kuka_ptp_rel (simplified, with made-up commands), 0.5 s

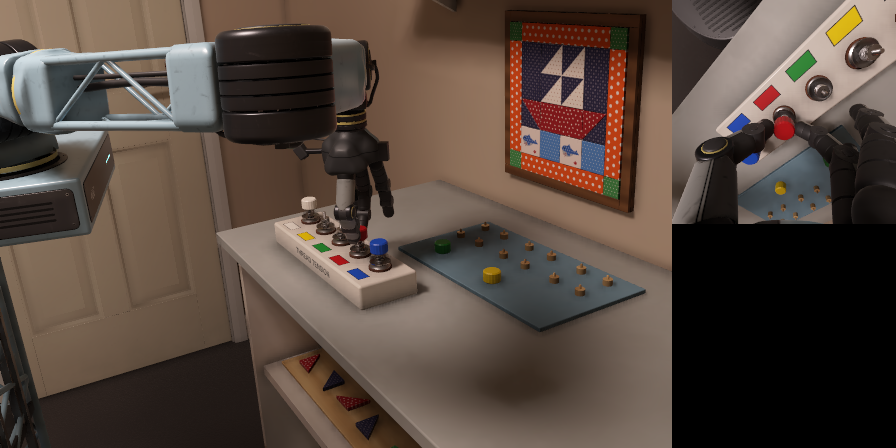R joints 48 87 84 124 -91 84 16, 580 87 100, 0 0 -100, 50 87 0, 24, tips 0 -25 175, 30 94 176, 0 23 178, -30 98 175. Torso joints 567. Base. Camera 351 -1066 541, 15 93 -35, 98 -19 -8

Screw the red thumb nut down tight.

PTP_REL {A1 -0.09, A2 0.08, A3 0.08, A4 -0.13, A5 -0.05, A6 0.15, A7 42.10}
GRIP(9.5)
